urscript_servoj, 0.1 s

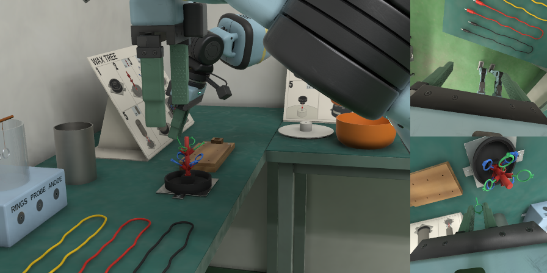R joints 143 55 -105 102 86 -76 -125, 589 -312 109, 33 -3 -94, 11 99 1, 20. L joints 161 48 -95 100 120 -108 55, 459 259 292, 0 0 -100, 0 -100 0, 110. Torso joints 310. Base. Camera 309 859 416, 17 -95 -26, -98 -17 -2
servoj([2.4906, 0.9576, -1.8342, 1.7883, 1.4947, -1.3323, -2.1857]) # right
rq_move(209) # right
servoj([2.8138, 0.8435, -1.6615, 1.7431, 2.0876, -1.8851, 0.9632]) # left
rq_move(0) # left
set_torso([0.310])
set_base([0.000, 0.000, 0.0000])

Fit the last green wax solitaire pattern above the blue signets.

servoj([2.4709, 0.7814, -1.7943, 1.5525, 1.7125, -1.4875, -2.2628]) # right
rq_move(217) # right
servoj([2.8143, 0.8439, -1.6612, 1.7445, 2.0879, -1.8847, 0.9643]) # left
